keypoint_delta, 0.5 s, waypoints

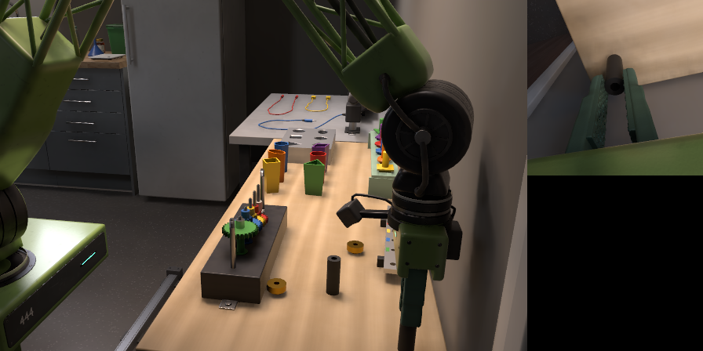R 175 370 519, 1 100 0, 19 0 98, 19. Base. Camera 426, 0 33 94, 100 0 0

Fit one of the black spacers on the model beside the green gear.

R365410588503499519496499482 B500500500
